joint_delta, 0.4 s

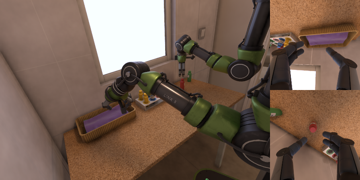R joints 21 -4 118 -29 -86 -136, 425 -411 146, 0 1 -100, -33 94 1, 41, tips 0 -30 146, 12 29 146, -12 29 147. L joints -5 -5 120 -17 -66 -113, 558 159 192, 44 -38 -82, 65 76 0, 60, tips 0 39 146, 12 -38 147, -12 -38 147. Torso joints 700. Base. Camera 189 519 517, 52 -72 -45, -84 -53 -13

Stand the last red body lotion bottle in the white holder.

R522489482507537496501t500501500 L500500500500500500501t500500500i500500500m500500500 B500500500
